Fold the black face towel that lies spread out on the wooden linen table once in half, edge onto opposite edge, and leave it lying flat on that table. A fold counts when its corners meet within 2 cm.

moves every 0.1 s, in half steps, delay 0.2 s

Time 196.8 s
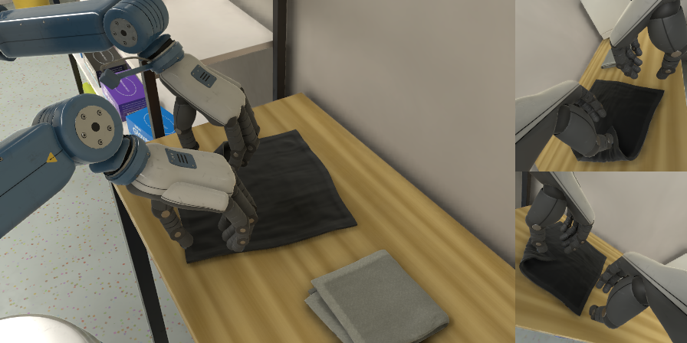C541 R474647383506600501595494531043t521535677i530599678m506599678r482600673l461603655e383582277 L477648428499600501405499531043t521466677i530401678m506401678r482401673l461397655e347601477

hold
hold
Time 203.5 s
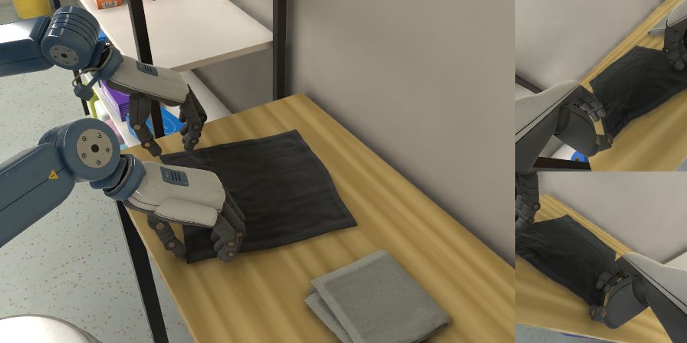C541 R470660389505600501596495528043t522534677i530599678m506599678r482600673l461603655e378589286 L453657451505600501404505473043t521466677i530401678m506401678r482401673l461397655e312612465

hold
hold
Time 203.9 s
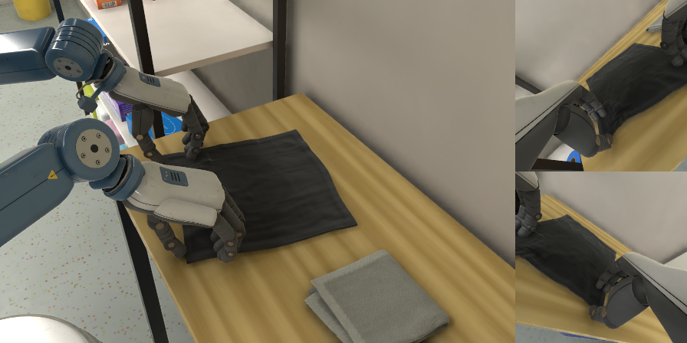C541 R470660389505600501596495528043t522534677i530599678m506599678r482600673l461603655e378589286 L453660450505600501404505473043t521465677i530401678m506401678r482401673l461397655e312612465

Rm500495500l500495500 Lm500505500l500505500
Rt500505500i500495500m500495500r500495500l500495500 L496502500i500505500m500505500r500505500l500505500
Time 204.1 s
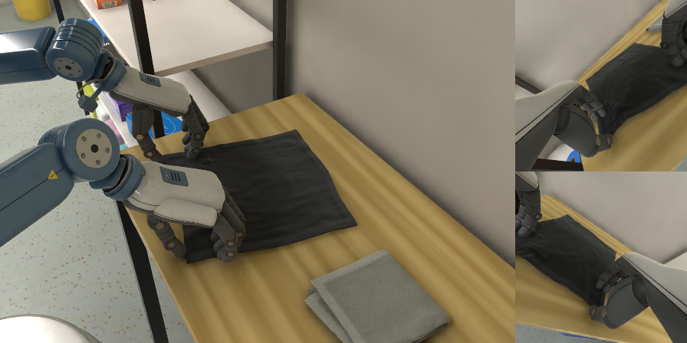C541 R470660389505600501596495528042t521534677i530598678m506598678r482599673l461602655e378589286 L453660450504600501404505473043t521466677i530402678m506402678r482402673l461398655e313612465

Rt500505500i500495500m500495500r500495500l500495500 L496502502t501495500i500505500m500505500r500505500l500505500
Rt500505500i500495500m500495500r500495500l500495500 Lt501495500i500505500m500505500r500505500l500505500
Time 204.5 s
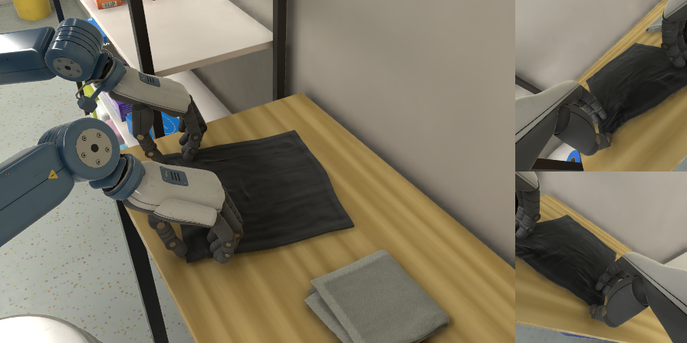C541 R470660389505600501596495528033t521537677i530591678m506591678r482592673l460595655e378589286 L453659450505600501404505473032t521462677i530409678m506408678r482409673l460405655e312612465

Rt500507500i500494500m500494500r500495500l500495500 Lt500494500i500505500m500506500r500505500l500505500
Rt500507500i500494500m500494500r500495500l500495500 Lt500493500i500506500m500506500r500505500l501505500
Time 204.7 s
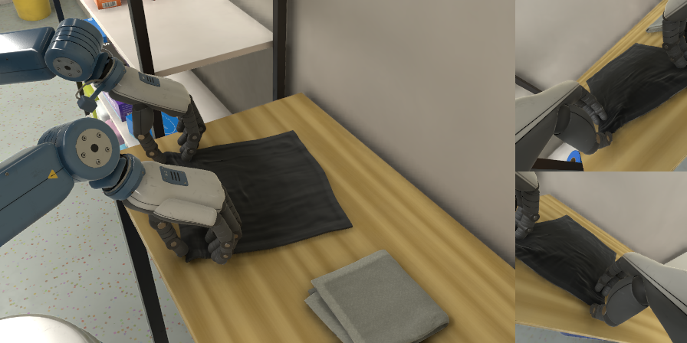C541 R470660389505600501596495528027t521540677i530588678m506588678r482589673l461592655e378589286 L453659450505600501404505473027t521460677i530411678m506412678r482412673l460408655e312612465

Rt500508500i500494500m500494500r500495500l500495500 Lt500493500i500506500m500506500r500505500l501505500
Rt500508499i500494499m500494499r500495500l500495500 Lt500493500i500506500m500506500r500505500l500505500
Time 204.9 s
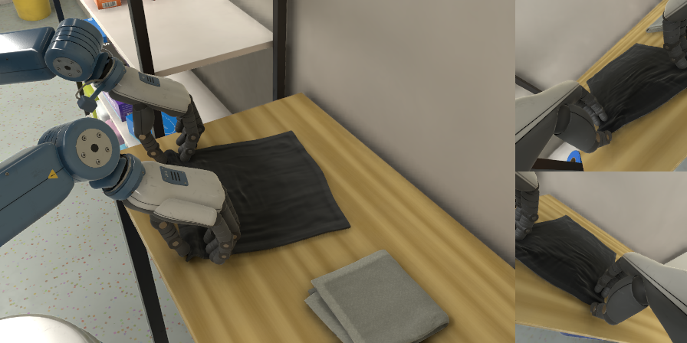C541 R470660389505600501596495528021t521543677i530585678m506584678r482586673l461589655e378589286 L453659450505600501404505473021t521457677i530415678m506415678r482415673l460411655e312612465

Rt500508499i500494499m500494499r500495500l500495500 Lt500492499i500506499m500506499r500505500l500505500
Rt500508499i500495500m500494500r500495500l500495500 Lt500492499i500506500m500506500r500505500l500505500
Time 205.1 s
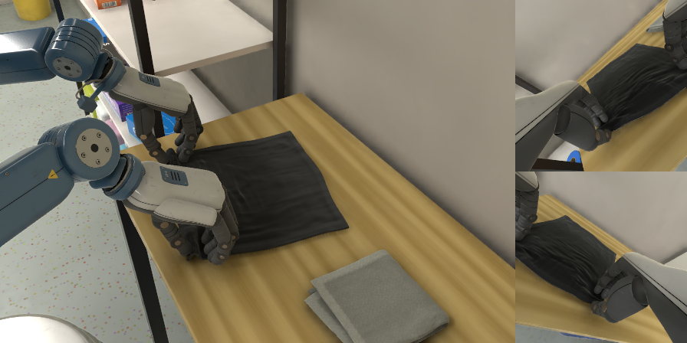C541 R470660389505600501596495528014t521546678i530581678m506581678r482583673l461585655e378589286 L453659450505600501404505473013t521453677i530418678m506419678r482418673l461415655e312612465

Ri500496500r500495500l500495500 Lt500492499i500506500m500506500r500505500l500505500
Rt500506500i500495500m500495500r500495500l500495500 Li500505500m500505500r500505500l500505500
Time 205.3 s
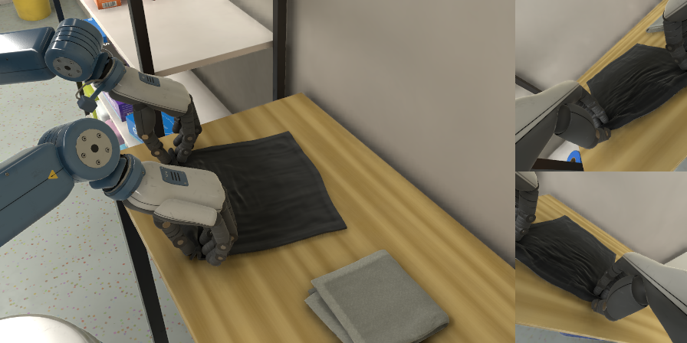C541 R470660389505600501596495528006t521550677i530578678m506577678r482579673l461582655e378589286 L453659450505600501404505473006t521450677i530422678m506422678r482421673l461418655e312612465

Rt500507500i500494500m500494500r500495500l500495500 Lt500492499i500507499m500506499r500505500l500505500
Rt500503499i500494499r500495500l500495500 Lt502482494i499510496m500505497r500505500l500505500
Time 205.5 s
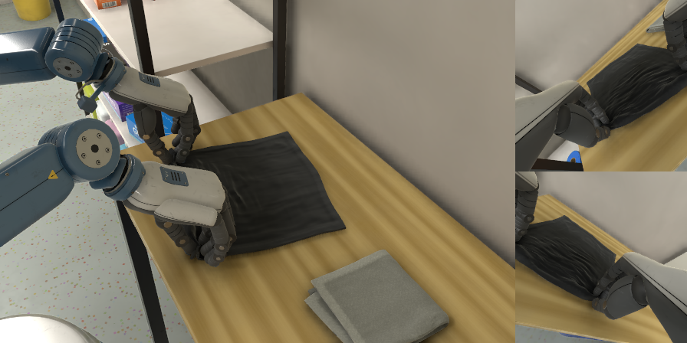C541 R470660389505600501596495528003t521552677i530577678m506575679r482576673l461579655e378589286 L453659450505600501404505473003t521448678i530424679m506425679r482424673l461421655e312612465

Rt501513496i500493497m500496498r500496500 Lt503466487i498519492m500510495
R496498498t503530489i499484494m501491495 L496500500t505454479i498525489m501513493
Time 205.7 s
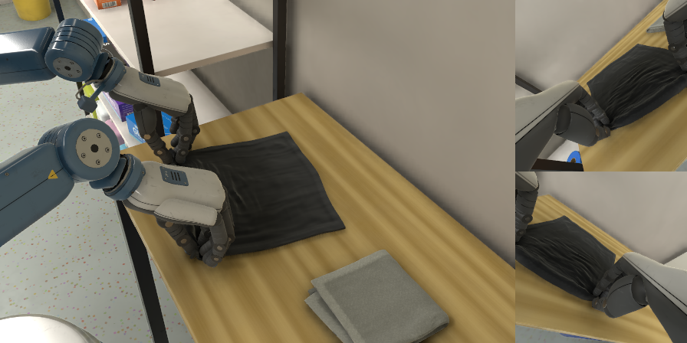C541 R470660389505600501596495528001t521552678i530575679m506573679r482573673l460576655e378589286 L453659450505600501404506473001t521448678i530425679m506426679r482427673l461424655e312612465

R496486498502500500500t505546481i498479491m501488494 L498486502502502500500
R500468500504500500500t505549479i497478490m501488494 L502470502504502500500
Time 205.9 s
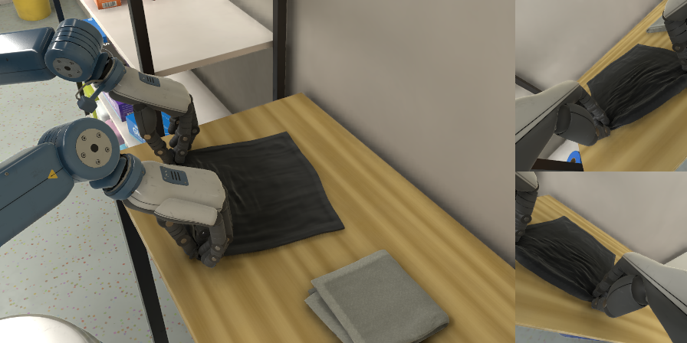C541 R470660389505600501596495528000t521550678i530572678m506571678r482571673l460573655e377589286 L453659450505600501404506473000t521446677i529425679m505427678r482430673l461427655e312612465

R508452502504500500500 L508454504504500500500
R514444504504500500500i492482491e528494487 L514448504504498500500
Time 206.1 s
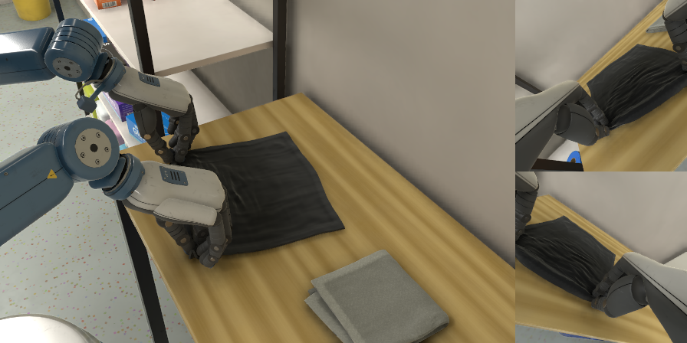C541 R470658389505600502596495528000t522553678i535569678m506570678r482570673l460573655e377588285 L453658450505600502404506473000t519446677i525425679m506427678r482430673l461427655e313612465

R522444505504500500500e538496489 L524446507506500500500
R528448507504500500500 L528452509506500500500
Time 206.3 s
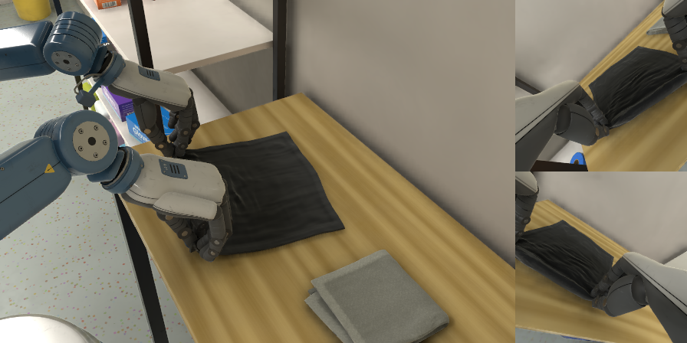C541 R471653390505600504596494528000t521554678i533569678m506570678r482570673l460573655e379588284 L455653451506600503404506473000t519446677i525425679m506427678r482430673l461427655e315612465

R530458509504500500500i491485493 L528460509
R524468507 L522472507502500502500
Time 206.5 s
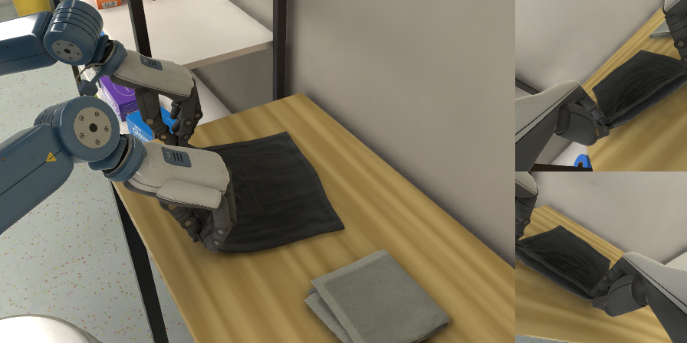C541 R473648390505600505596494527000t522554678i537567677m506570678r482570673l460573655e383587283 L457648451506600505404507473000t519446677i525425679m506427678r482430673l461427655e319612465

R512482504502500500500 L510484504502500500500
Ri490482491
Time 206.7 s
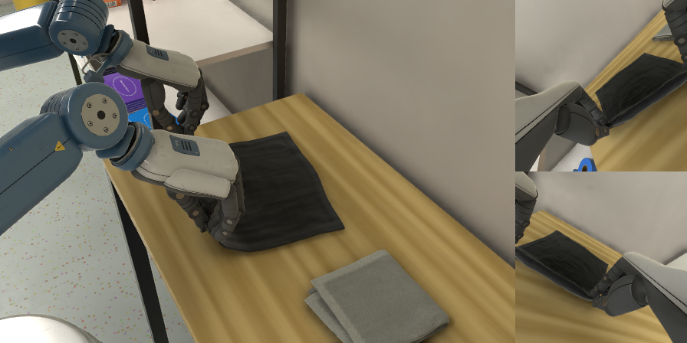C541 R477644391505600507596493527000t522555678i537568677m506570678r482570673l460573655e386588283 L460645452506600506404507473000t519446677i525425679m506427678r482430673l461427655e322611465

hold
hold
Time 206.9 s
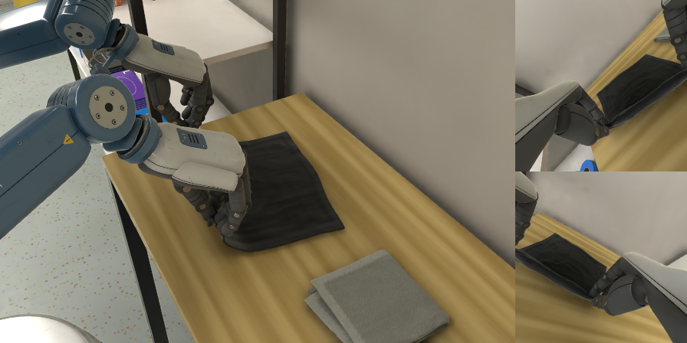C541 R478643392505600507596493527000t522556678i537569678m506571678r482570673l460573655e387588283 L462643453505600507404507473000t519446677i525425679m506427678r482430673l461427655e323611465

Ri489482492
hold
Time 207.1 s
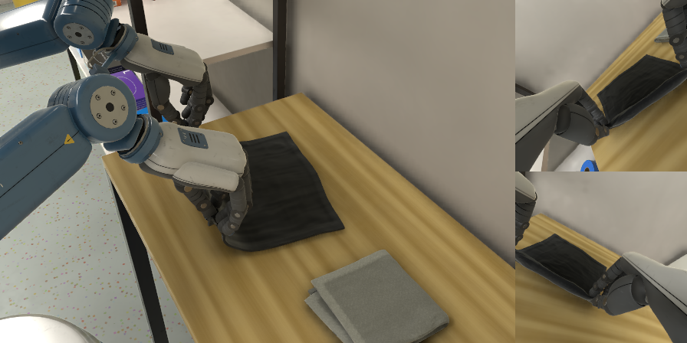C541 R478643392505600507596493527000t522556677i539569678m505571678r482570673l460573655e387588283 L461643453506600507404507473000t519446677i525425679m506427678r482430673l461427655e323611465

Ri491480491 L500500502
Ri496476489
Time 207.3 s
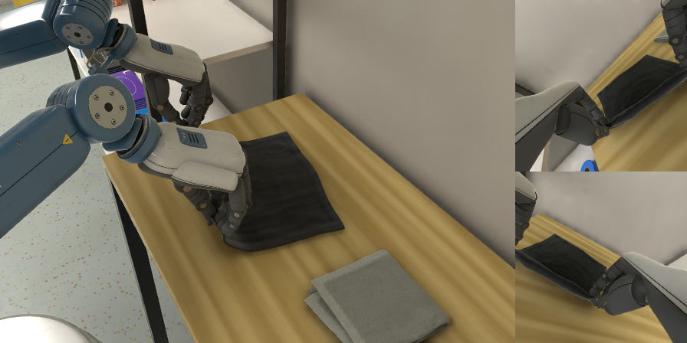C541 R478643392505600507596493527000t520558677i533572679m505572678r482570673l460573655e387588283 L461643453506600507404507473000t519446677i525425679m506427678r482430673l461427655e323611465

Ri497475489
hold
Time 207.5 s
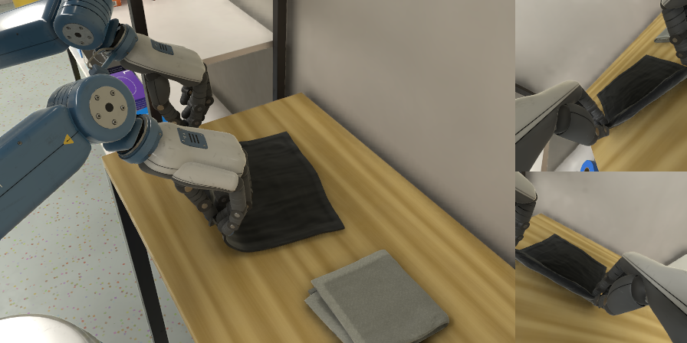C541 R478643392505600507596493527000t520558677i532573679m505572679r482570673l460573655e387588283 L462644453506600507404507473000t519446677i525425679m506427678r482430673l461427655e323611465

hold
hold
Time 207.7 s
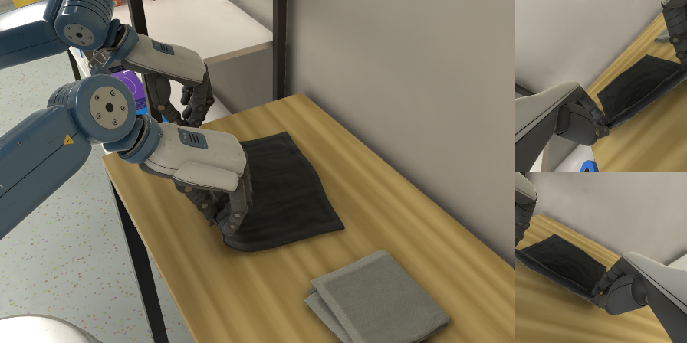C541 R478643392505600507596493527000t520558677i532573679m505572679r482570673l460573655e387588283 L462644453506600507404507473000t519446677i525425679m506427678r482430673l461427655e323611465

hold
R508486502502500498500 L506484504502500498500
R520472505504500494500 L518470505504500496500
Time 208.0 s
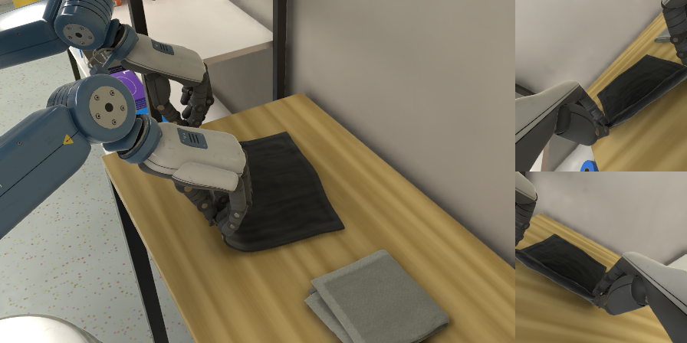C541 R478643392505600507596493527000t520558677i531574679m505572679r482570673l460573655e387588283 L462644453506600507404507473000t519446677i525425679m506427678r482430673l461427655e323611465

R538462509504498492500 L534460509506500494500
R552466512504498492500 L548464512506498492500e546488508
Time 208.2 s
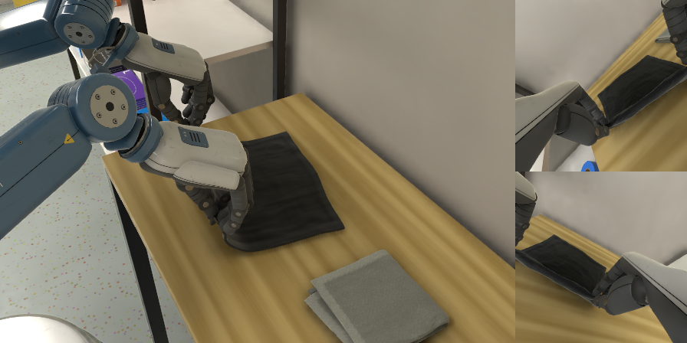C541 R480640392507599509596491527000t520558677i531574679m505572679r482570673l460573655e388588283 L464641453507599508404509473000t519446677i525425679m506427678r482430673l461427655e325611465

R571478518506500490500 L567476518508498490500
R583492521508500488500e551512518 L581490521508498488500e563478528
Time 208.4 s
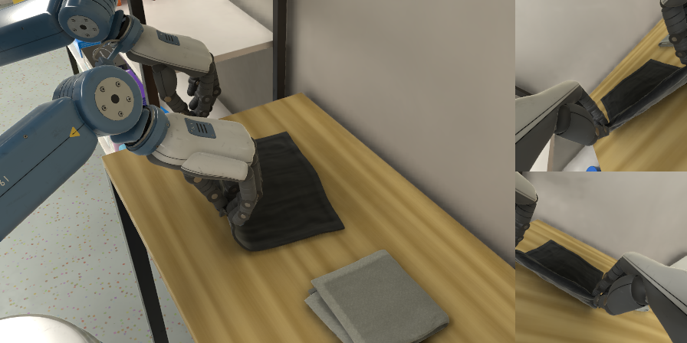C541 R485637394509599510595488528000t520558677i531574679m505572679r482570673l460573655e392588284 L468637454509599510404512473000t519446677i525425679m506427678r482430673l461427655e329610466

R585514523510500488500 L583514521508500488500e561474538
R581534521510498488500 L577536519508500488500e554472548
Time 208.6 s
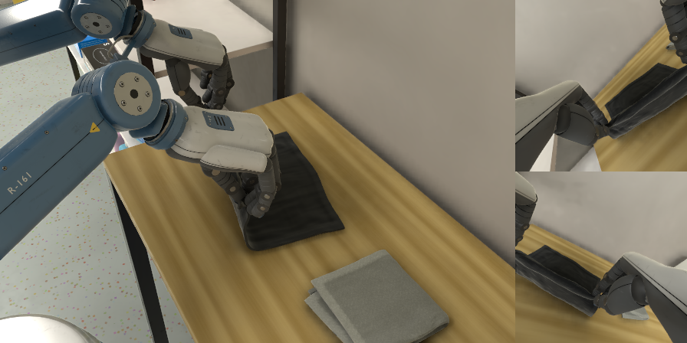C541 R494636396513598512595484527000t520558677i531574679m505572679r482570673l460573655e397590286 L477636456513598513405516473000t519446677i525425679m506427678r482430673l461427655e335608468

R567556518510500488500 L565560516508500486500e539476539
R552568512510500486500 L551568514507500484500e527486519
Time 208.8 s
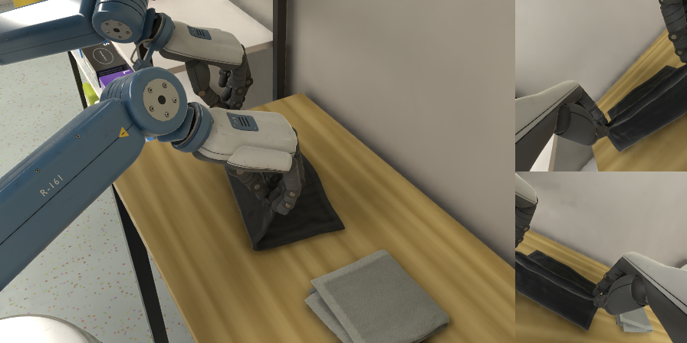C541 R503640398516598515594480527000t520558677i531574679m505572679r482570673l460573655e401591288 L486640459516598515406519473000t519446677i525424679m506427678r482430673l461427655e341605472

R534568507510500486500 L532570509508500486500e516490511
R520560503508500488500 L518560503506500488500e514492514
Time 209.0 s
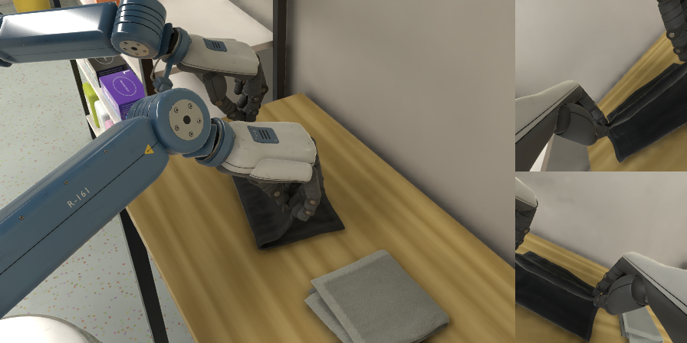C541 R510647400520596518593476527000t520558677i531574679m505572679r482570673l460573655e401593292 L492647460520596518407524474000t519446677i525424679m506427678r482430673l461427655e344603475

R510544502506500492500 L508544502504500490500e510494510
R504530502504500494500 L502530502502500494500e504498500
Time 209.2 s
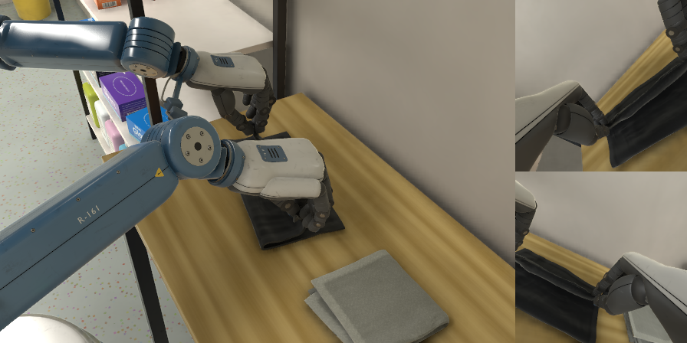C541 R512653401523595520592472526000t520558677i531574679m505572679r482570673l460573655e399595294 L495653461523595521408528474000t519445677i525424679m506427678r482430673l461427655e346602476

R500514502 L498516502e502500496
Le504500496
